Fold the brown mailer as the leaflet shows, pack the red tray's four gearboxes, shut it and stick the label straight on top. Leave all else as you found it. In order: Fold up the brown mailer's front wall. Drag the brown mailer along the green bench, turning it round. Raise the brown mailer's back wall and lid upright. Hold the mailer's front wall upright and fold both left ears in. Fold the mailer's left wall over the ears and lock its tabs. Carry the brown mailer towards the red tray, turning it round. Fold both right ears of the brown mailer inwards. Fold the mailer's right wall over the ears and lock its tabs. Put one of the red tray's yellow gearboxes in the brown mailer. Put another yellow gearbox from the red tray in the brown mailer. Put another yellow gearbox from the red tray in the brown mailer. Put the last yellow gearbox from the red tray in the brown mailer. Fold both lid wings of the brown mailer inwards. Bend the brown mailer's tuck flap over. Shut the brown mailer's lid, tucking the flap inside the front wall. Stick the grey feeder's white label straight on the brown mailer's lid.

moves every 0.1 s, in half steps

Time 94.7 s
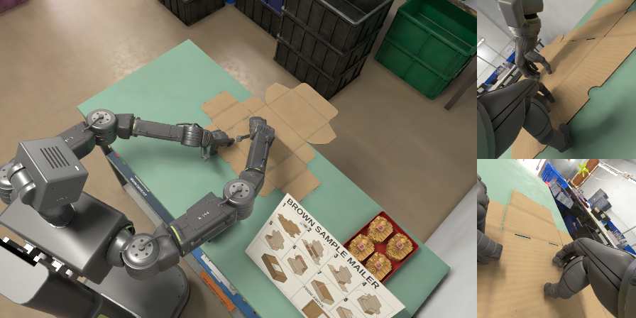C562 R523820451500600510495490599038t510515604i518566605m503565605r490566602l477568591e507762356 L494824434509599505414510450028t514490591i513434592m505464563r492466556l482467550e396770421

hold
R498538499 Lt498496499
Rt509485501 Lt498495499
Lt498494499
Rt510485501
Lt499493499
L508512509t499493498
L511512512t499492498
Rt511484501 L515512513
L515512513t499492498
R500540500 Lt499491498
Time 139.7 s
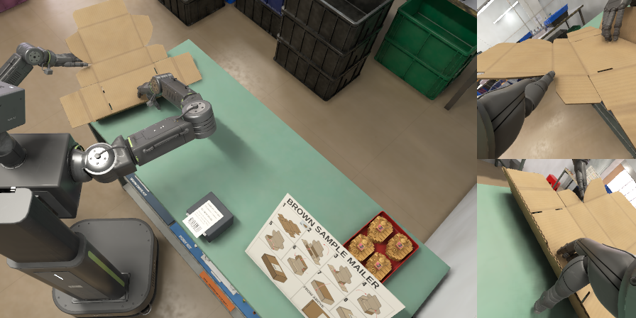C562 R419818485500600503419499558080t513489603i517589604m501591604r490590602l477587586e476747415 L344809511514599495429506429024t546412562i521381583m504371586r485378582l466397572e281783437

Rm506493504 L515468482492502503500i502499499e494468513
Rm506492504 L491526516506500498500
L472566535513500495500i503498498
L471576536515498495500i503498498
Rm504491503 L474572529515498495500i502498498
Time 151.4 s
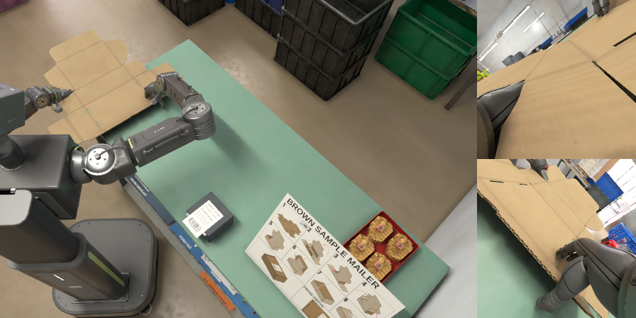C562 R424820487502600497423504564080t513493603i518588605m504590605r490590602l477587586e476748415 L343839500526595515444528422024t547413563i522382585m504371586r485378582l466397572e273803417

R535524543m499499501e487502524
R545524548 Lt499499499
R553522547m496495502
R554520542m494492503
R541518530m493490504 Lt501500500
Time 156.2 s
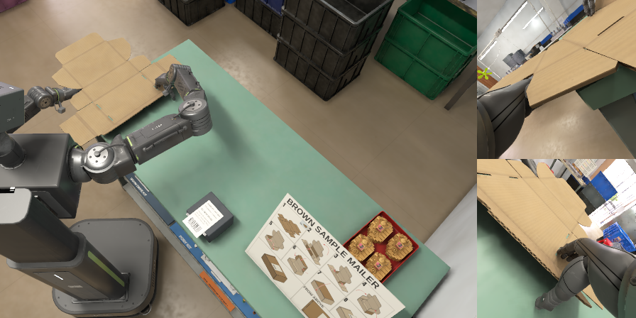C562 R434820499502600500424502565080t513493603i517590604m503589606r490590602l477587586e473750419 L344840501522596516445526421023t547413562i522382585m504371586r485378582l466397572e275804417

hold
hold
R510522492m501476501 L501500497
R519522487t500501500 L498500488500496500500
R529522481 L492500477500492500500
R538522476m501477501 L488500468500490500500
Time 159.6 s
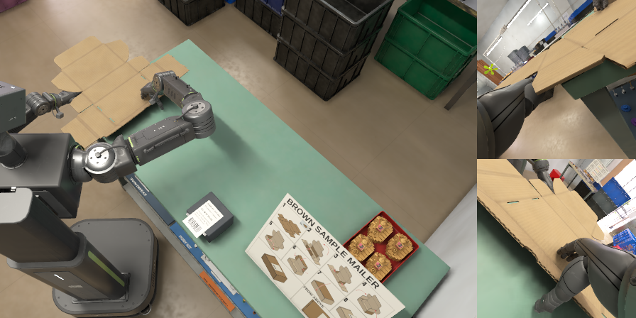C562 R422820485504600497419505558080t513490603i517590604m504589605r490590602l477587586e476748416 L341840495521596517450526417023t545412562i522382585m504371586r485378582l466397572e272807411

R499518498
R499520498t501503500
R499522498 Lt501500500
R500522500 Lt502500500
R498522501 Lt502501500
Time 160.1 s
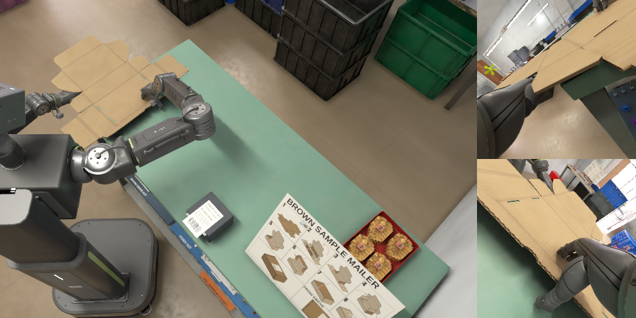C562 R422820485503600499419503558080t514494603i517590604m504590604r490590602l477587586e476749415 L342840494521596517450526417023t546412562i522382585m504371586r485378582l466397572e272807411

Rm499500502 Lt502501500
hold
Rm499499502
Lt501500500i500501500
Rt499500500m499499502 Li501498497
R497524499
R497526499t499500501m499499503
Li500497496
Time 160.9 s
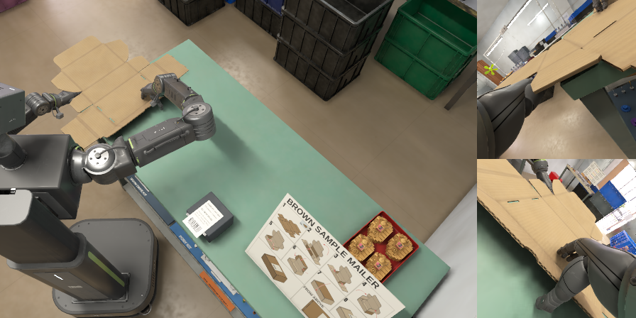C562 R422820485502600499419502558080t513493603i517590604m504590604r490590602l477587586e476749415 L342840494521596517450526417024t548413562i522382585m504371586r485378582l466397572e272807411

Rm499499503
hold
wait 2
Rt501502500 Lt499500500
hold
Lt499500500
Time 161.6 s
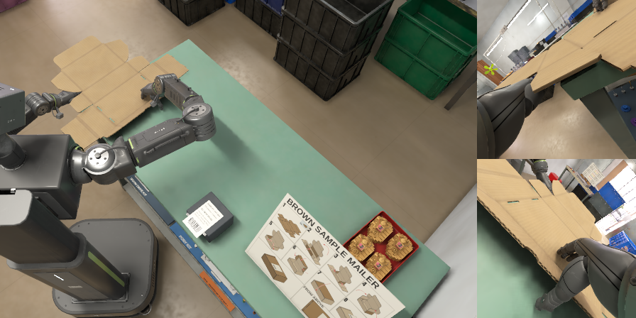C562 R422820485501600500419501558080t513493603i517590604m503590605r490590602l477587586e476749415 L341840494521596517450526417024t546413562i522382585m504371586r485378582l466397572e272807411

hold
Lt499499500
hold
Rt501500500
Lt501500500
hold
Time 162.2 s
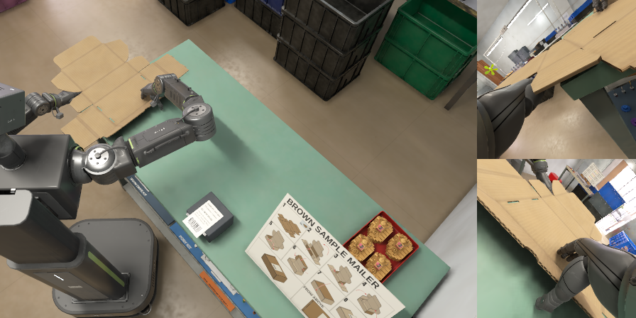C562 R422820485501600500419501558080t513493603i517590604m503590605r490590602l477587586e476749415 L341840494521596517450526417023t546412562i522382585m504371586r485378582l466397572e272807411

hold
Lt501501500i500501500
Li500498497
hold
Lt500500501
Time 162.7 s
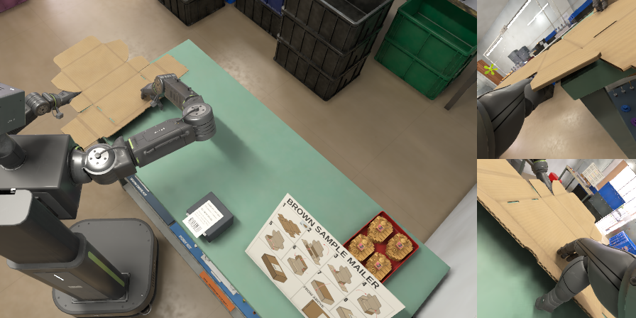C562 R422820485501600500419501558080t513493603i517590604m503590605r490590602l477587586e476749415 L341840494521596517450526417023t547413562i522383585m504371586r485378582l466397572e272807411

Lt500500501
Rt501501500
hold
Lt501500500
hold
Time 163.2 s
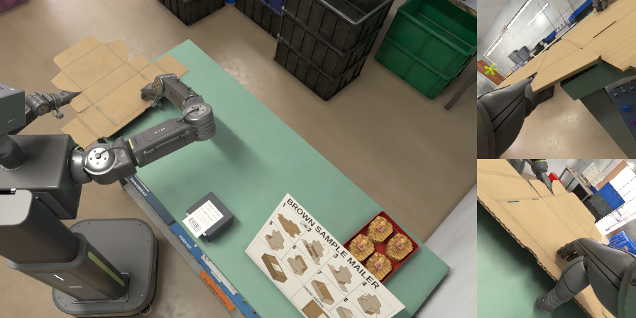C562 R422820485501600500419501558080t513494603i517590604m503590605r490590602l477587586e476749415 L342840494521596517450526417024t548413563i522382585m504371586r485378582l466397572e272807411

Rm499499503
Lt498499500
hold
Lt497499499
Rm499500502
Lt501500499
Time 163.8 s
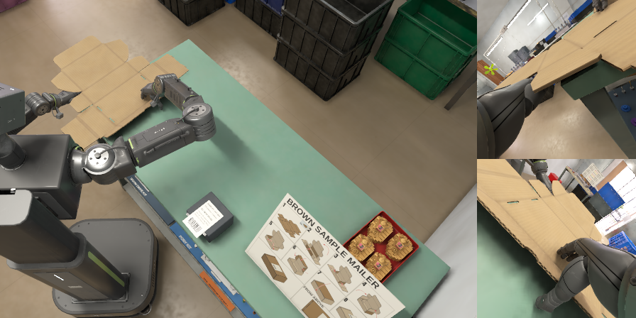C562 R422820485501600500419501558080t513494603i517590604m503589606r490590602l477587586e476749415 L341840494521596517450526417023t544412562i522382585m504371586r485378582l466397572e272807411

hold
Rm499500501
hold
Rm499501501 Lt501500501
hold
Li500501500
Lt501501500i500498497
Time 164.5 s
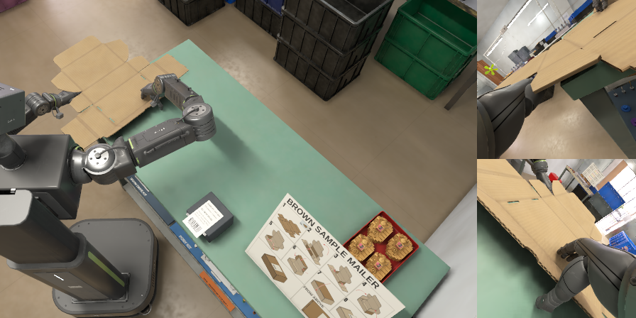C562 R422820485501600500419501558080t513494603i517590604m503590605r490590602l477587586e476749415 L341840494521596517450526417023t547413562i522383586m504371586r485378582l466397572e272807411

Lt500501500
L486504514498504501500
L456508537497512503500t502501500i501497496
Rm500500502 L437494550495516504500t500500501
L445460548492512507500t498499500
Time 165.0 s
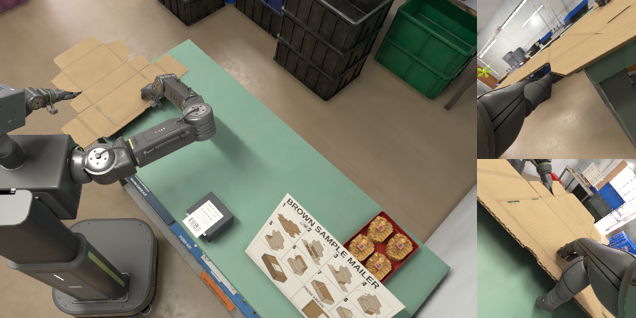C562 R422820485501600500419501558080t513494603i517590604m503590605r490590602l477587586e476749415 L335839500521597514444523420024t548414563i522382585m504371586r485378582l466397572e269802415

L469420531488506507500t499499500
L493390511486504507500
L508384497483502506500
Rm500498502 L519398487485502505500
R501528497 L525414482486502503500
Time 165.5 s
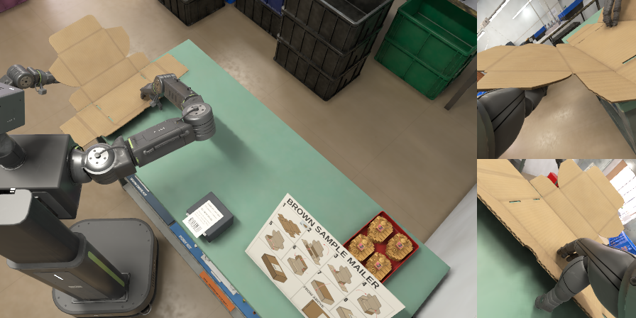C562 R421820486501600500419501558080t514494603i517590604m503591605r490590602l477587586e476749415 L333820501517599504442513420024t546413564i522382585m504371586r485378582l466397572e266792423

L529426479486502503500
L532424476485502501500t502500498
Rt499500500m500497503 L541418466482502502500e504444541
L533440473485502501500t504500498e493440534
Rm500496503 L504496499498502501500t504500498
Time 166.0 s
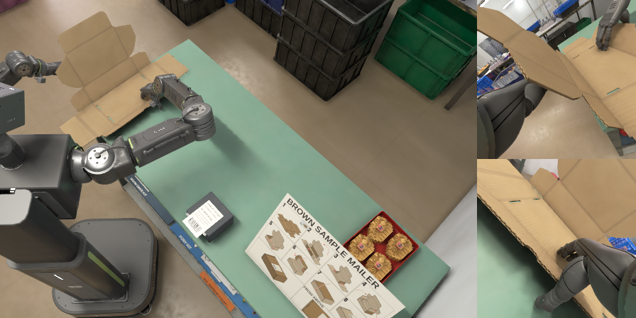C562 R421820486501600500419501558080t514494603i517590604m503592604r490590602l477587586e476749415 L341803494514599493440503420023t544412563i522382585m504371586r485378582l466397572e267783431

L473550525510500498500
L463576533516498496500t504501499i500501500
Rm500495503 L467578531516498496500i500498497
Rt499500500 L472574527514498497500t505502500i500497496
Rm501495503 L474574522514500497500
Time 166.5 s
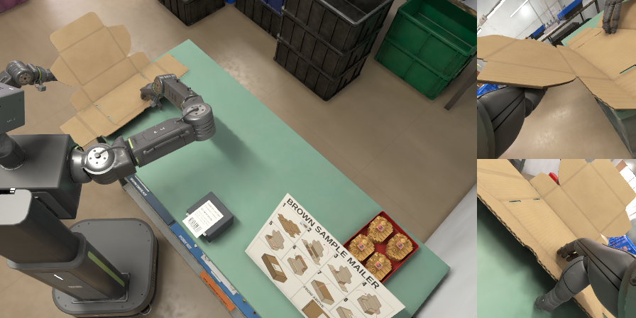C562 R421820486501600501419501558080t513494603i517590604m503591604r490590602l477587586e476749415 L334817500517599502441512420023t547412561i522382585m504371586r485378582l466397572e264787426

Rm501494504 L479578518515500499500
L485570512513500500500t502501501
L494546506
Rm501493503 Lt498500501i500501500
Rm501493503 Lt499500500i500498497
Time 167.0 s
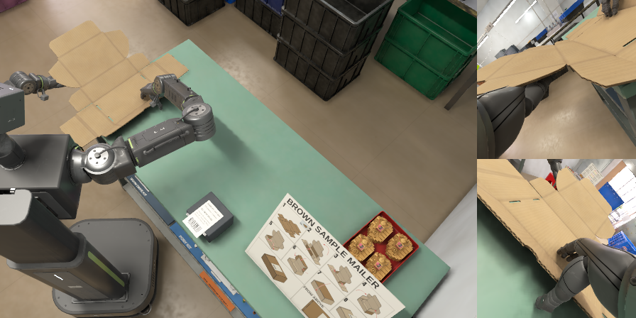C562 R421820486501600501419500559080t513494603i517590604m503591605r490590602l477587586e476749415 L332828502517598509441517421024t549414562i522383586m504371586r485378582l466397572e264792422

hold
Lt499499500
Lt498499500
hold
Rm500492503 L499504504t499500500
L500504506
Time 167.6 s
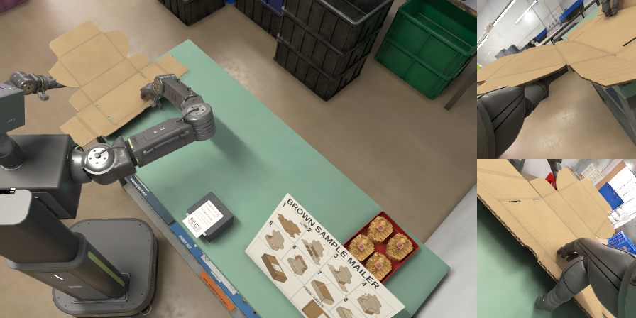C562 R421820486501600501419500559080t513494603i517590604m503591605r490590602l477587586e476749415 L332828502517598509442517421024t547413562i522382585m504371586r485378582l466397572e264792422

hold
L501502504
Rm501491504
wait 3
R503528497
Rm501491503
Li500501500
Rm501490503 Li500498497
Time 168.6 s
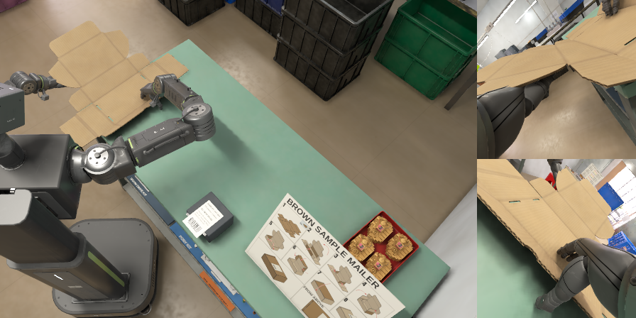C562 R421820486501600501419500559080t513494603i517590604m503591605r490590602l477587586e476749415 L332828503517598509442517421024t547413562i522382585m504371586r485378582l466397572e265792423

hold
hold
Li501497496
hold
hold
Rm501489503
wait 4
Li500501500
Rm501488503 Li500498497
Li500497496
hold
hold
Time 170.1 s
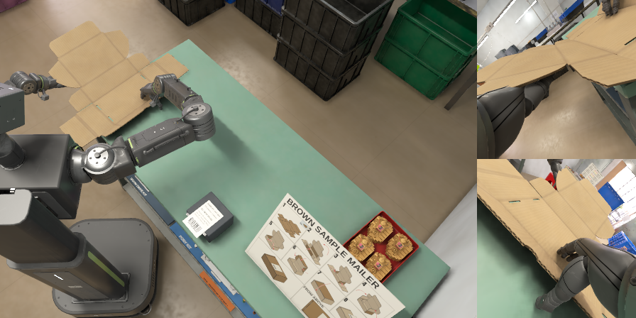C562 R421820486501600501419501559080t513494603i517590604m503591605r490590602l477587586e476749415 L332828503517598509442517421024t547413562i522382584m504371586r485378582l466397572e265792423

hold
Li500501500
Rm501487503 Li500498497
hold
hold
hold
Rm501487504
Rm501486504
R503528497
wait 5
Rm501485503
Li500501500
Li501498497
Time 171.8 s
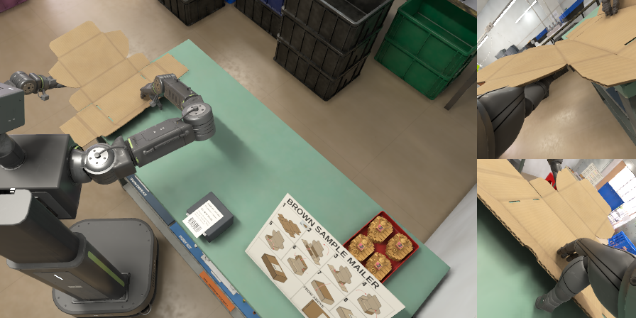C562 R421820486501600501419500559080t513494603i517590604m503590605r490590602l477587586e476749415 L332828503517598509442517421024t547413562i522382585m504371586r485378582l466397572e265792423

hold
hold
Li500497496
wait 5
Rm500484503
Rm500484503
Rt499500500m500484504
Rm501484504
Li500501500
Li500498497
hold
hold
hold
hold
Rm501484503 L501502502
hold
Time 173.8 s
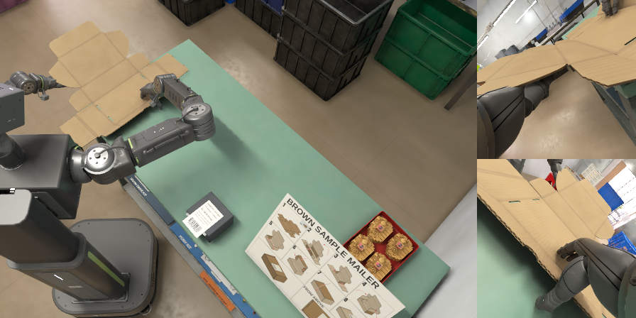C562 R421820486501600501419500558080t513493603i517590604m503590605r490590602l477587586e476749415 L332828503517598509442517421024t547413562i522382585m504371586r485378582l466397572e265792423

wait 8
Rm501484502
Li500501500
Li500498497
hold
hold
hold
Rm501483503
hold
hold
hold
hold
Rm501482504
hold
hold
hold
hold
Li500501500
Li501498497
hold
hold
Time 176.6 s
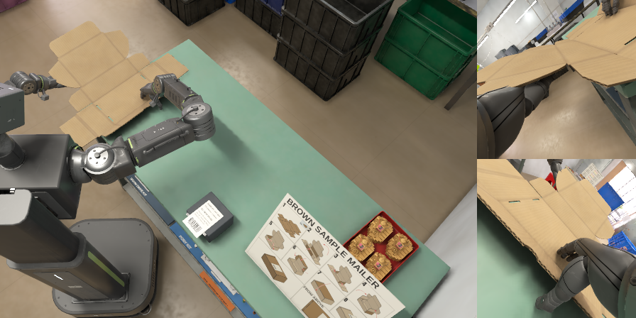C562 R421820486501600501419501558080t513493603i517590604m503590605r490590602l477587586e476749415 L332828503517598509442517421024t547413562i522382585m504371586r485378582l466397572e265792423

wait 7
Rt500500501
hold
Li500501500
Rt500504501 Li500498497
Li500497496
hold
Rm500482503
hold
Li500501500
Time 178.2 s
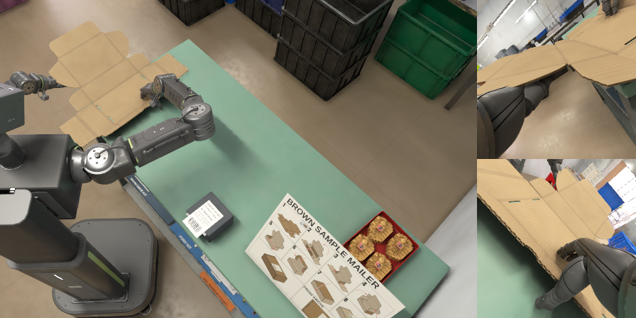C562 R421820486501600501419501558080t513493603i517590604m503590605r490590602l477587586e476749415 L332828503517598509442517421024t547413562i522382585m504371586r485378582l466397572e265792423

Li500498497
Rt499501500
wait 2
Rm501482502
L501508502
L501524504501500497500
R505522496 L500542506503500497500
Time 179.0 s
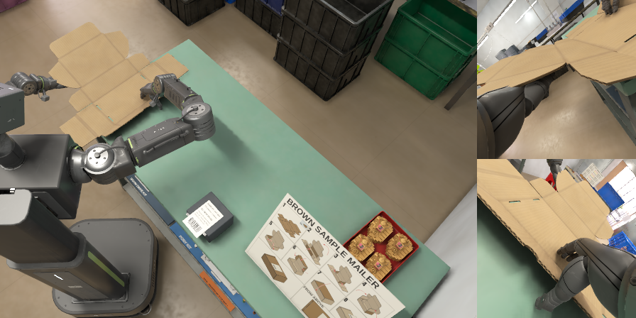C562 R421820486501600500419501558080t513493603i517590604m503590605r490590602l477587586e476749415 L332830503518598509442518421024t547413562i522382585m504371586r485378582l466397572e265792422

R503500497 L500554506505500496500
R505472502491502493500m501481503 L498554507
R512436517491510493500 L499534504
R526414535493516492500t500499500m500496500 L499514498
R545428560495522493500t500497500m500513498e484470525
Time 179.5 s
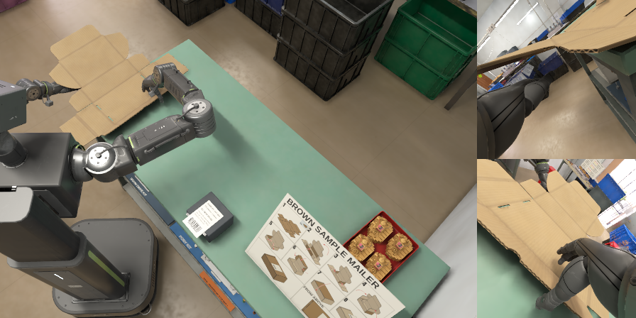C562 R424810490505600495423507563076t513493603i517590604m504574607r490590602l477587586e476746415 L332838504519598511442520421024t547413562i522382585m504371586r485378582l466397572e266795421

R562462584495522493500t500496500m499516498
R572488599495524493500m499512498 Li500501500
R577498606496522495500m500506499 Li500498497
R578502604498524494500
R573514597498524494500m500501500
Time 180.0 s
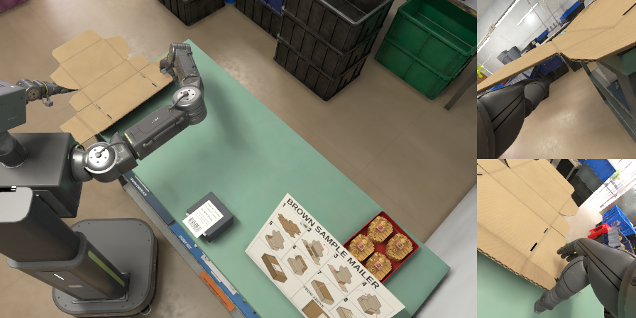C562 R440808511507599490435512575080t513489603i517590604m504590605r490590602l477587586e468745426 L332838504519598511442520421024t547413562i522382585m504371586r485378582l466397572e266795421

R554546578498524494500
R535574555500520494500
R517580530501514496500e454542538
R508562510
R502536499
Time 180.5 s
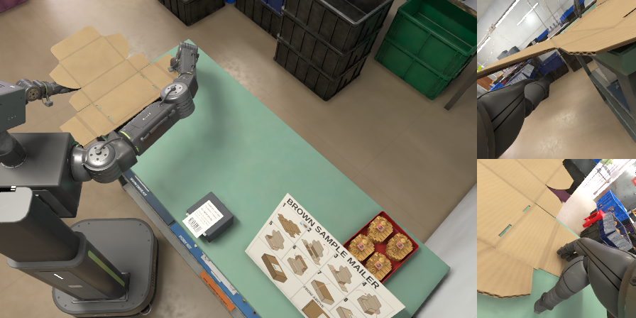C562 R446819521507599489444513582080t513489603i517590604m504589604r490590602l477587586e457753436 L332838504519598511442520421024t547413562i522382585m504371586r485378582l466397572e266795421

hold
R503522497
hold
Rm500501502
Rm499502502
hold
Rm499503502 Li500501500
Li501498497
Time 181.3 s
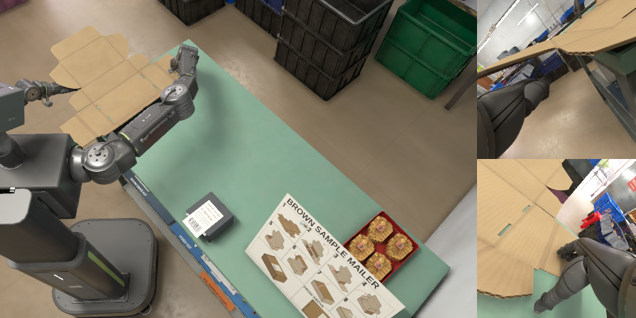C562 R446819521507599492444511582080t513489603i517590604m504588604r490590602l477587586e458754436 L332838504519597511442521421023t547413562i522383586m504371586r485378582l466397572e267795421

R502524495m499503502
R502528495m499504502
Li500497496
R504530494
Rm499505502
hold
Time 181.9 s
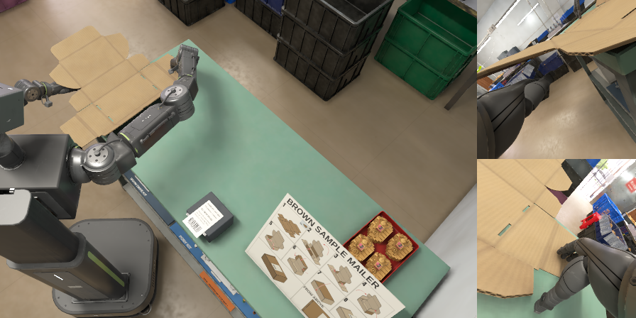C562 R446819521506600493444509582080t513489603i517590604m504588605r490590602l477587586e458754436 L332838504519597511442521421024t547413562i522382585m504371586r485378582l466397572e267795421

Rm498506502
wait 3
R503532497
Rm497506501
Rm497507501 Li500501500
Li500498497
hold
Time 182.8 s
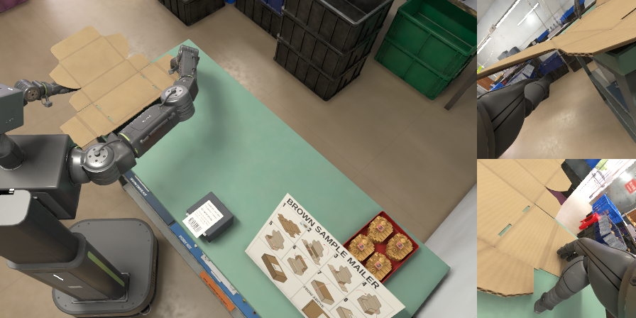C562 R446819521506600493444509582080t513489603i517590604m504589606r490590602l477587586e458754436 L331838503519597511442521421024t547413562i522383585m504371586r485378582l466397572e267795421

hold
Rm497508500
hold
hold
hold
Rm496508500
Rm496509500
hold
Rm496509499
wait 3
Rm496509500
hold
Li500501500
Li501498497
hold
Rm496510500
Li500497496
hold
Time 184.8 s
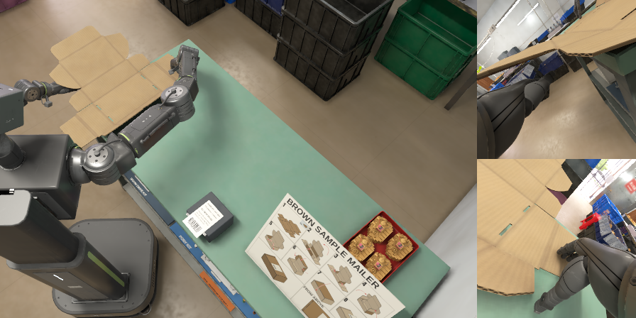C562 R446819521506600493444509582080t513489603i517590604m503589605r490590602l477587586e458754436 L331838503519597511442521421024t547413562i522382584m504371586r485378582l466397572e267795421

hold
hold
hold
hold
hold
hold
hold
Rm496511499 Li500501500
Li500498497
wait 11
L502482510498502501500
Rm495511499 L500456513496502501500
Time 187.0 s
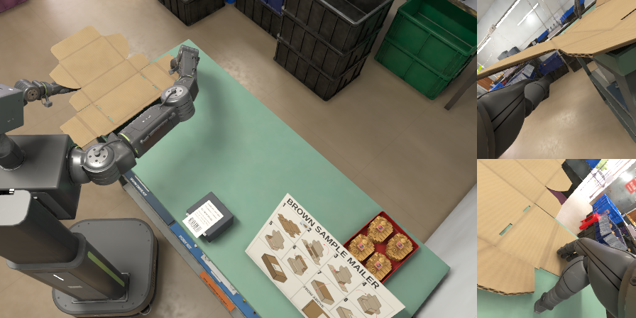C562 R446819521506600493444509582080t513489603i517590604m503590605r490590602l477587586e458754436 L332837504519597511442521421024t547413562i522382585m504371586r485378582l466397572e267795421

L504420511491502503500
L510398503487500505500i500501500
L519398493485502505500i501498497
L525412487485502505500
L528428483486502503500e501464527
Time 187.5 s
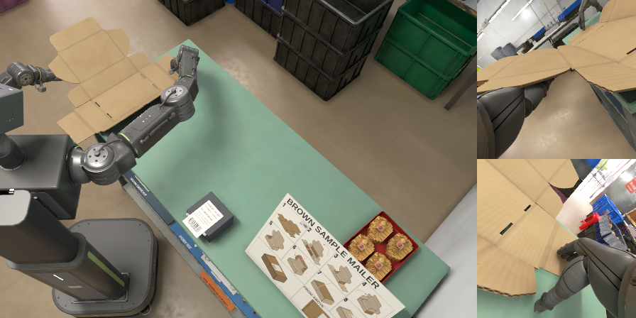C562 R446819521506600493444509582080t513489603i517590604m503590605r490590602l477587586e458754436 L333818503517599503440513421023t547413562i522383585m504371586r485378582l466397572e266787427

L531432480486502503500t501500500i500497496
L538424471482502504500
L550416461478504504500t501500500e514450538
Rm496511499 L560418448474504505500e511428543
L566428442474506505500e509412543
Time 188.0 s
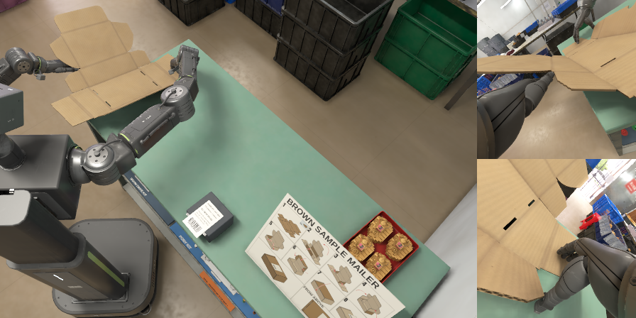C562 R446819521506600493444509582080t513489603i517590604m503590605r490590602l477587586e458754436 L341802496514599492439502421023t544412563i522382585m504371586r485378582l466397572e267777434

L576444434472508504500t503501500e515410541
L581462430467510503500e525412540
L582488428465512504500t504501499e534422536
Rt502500500 L579512431466512506500t506502499e541444530
L572534440463512509500t507502499e553458530
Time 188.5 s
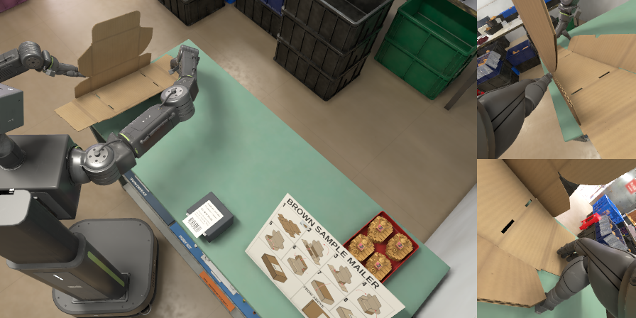C562 R446819521506600493444509582080t511490603i517590604m504590605r490590602l477587586e458754436 L356793480510595469435483426022t540411563i522382585m504371586r485378582l466397572e273760442

Rt502500500m495510500 L564546453461514514500t510503499i500501500e566468529
L551544477463514520500i500498497e579466531
Rt500499500m497504501 L539534496466516523500t506502500e589472527
R501530496t501499500m498498502 L528522507473512520500t505502500e578474521
Rm498495503 L520514508480510516500t499500501i502497496e562482514
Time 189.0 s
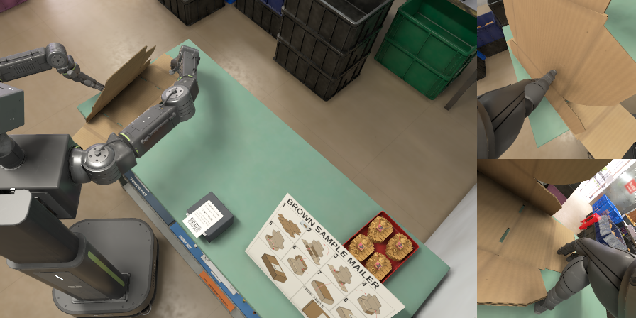C562 R446820521506600493444509582080t512489603i517590604m502600603r490590602l477587586e458754436 L367800472495583444432456441025t550414562i521382585m504371586r485378582l466397572e289753448

Rm498493503 Lt497499501i502497496
R501530496m498491503 Lt496499501i502497495
Rt502501500m499489503 Li501497495
R501532496m499488504 L499504504i501497494
Ri500499500m500486504 Li500497494
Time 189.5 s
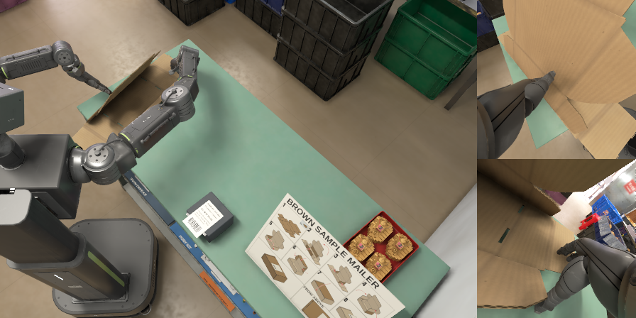C562 R446820521505600494444508582080t512490603i517590604m502599603r490590602l477587586e458755436 L369801472489579440433450446024t547413563i523381583m504371586r485378582l466397572e293752449

Rm500485505 Li500497494
Ri501500500m500483505 Li500498495
Rm500482505 Li500498495
Rt502501501m500481506
Rt502502501m501479506 Li501501498
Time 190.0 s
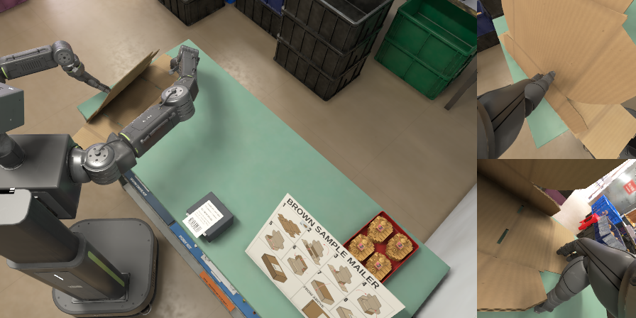C562 R446820522505600494444508582080t513489603i518589604m502597603r490590602l477587586e458755436 L368801472489579440433450446026t547413563i522379578m504371586r485378582l466397572e293752449

Rm501478506 Li502500498
Rt501502500m501477505
Rm501476505 Li502499500
Rt500501500m501475505 Li502499501
Rm501474505
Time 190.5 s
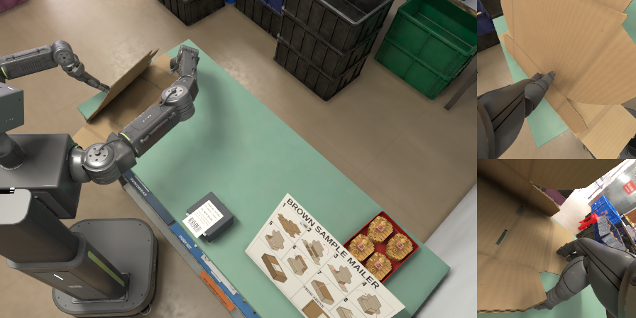C562 R446820522505600495444507583080t514492604i518589604m502596604r490590602l477587586e458755436 L368801472489579440433449446026t547413563i522378577m504371586r485378582l466397572e293752449

Rm502473504 Li503500501
Rm502472504 Li503500501
Rm502471504 Li503501502
Rt499498500m502471504
Rt499497500m502470503
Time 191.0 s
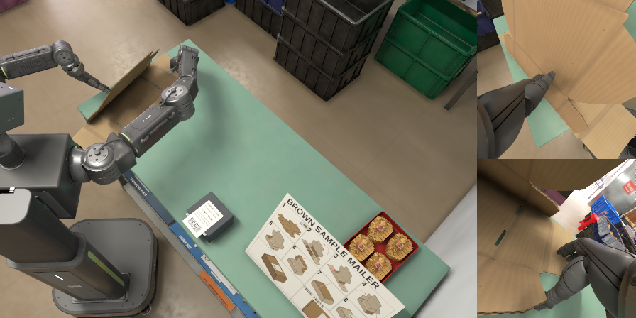C562 R446820522505600495444507583080t513491604i518589604m503594604r490590602l477587586e458754436 L368801472489579440433450446026t547413563i523379579m504371586r485378582l466397572e293752449

Rm502469503 Li502501502
hold
Li501501502
Rm502469502 Li501502503
hold
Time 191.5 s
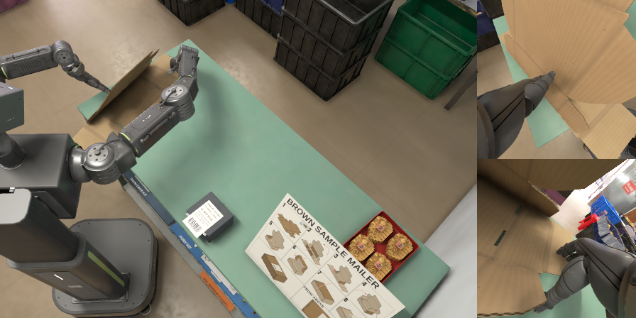C562 R446820522505600495444507583080t513490603i518589604m503594604r490590602l477587586e458754436 L368801472489579440433450446025t547413563i523379581m504371586r485378582l466397572e293752449

Rm502468502
Li500503504
Li500504504
hold
hold
Li501499499
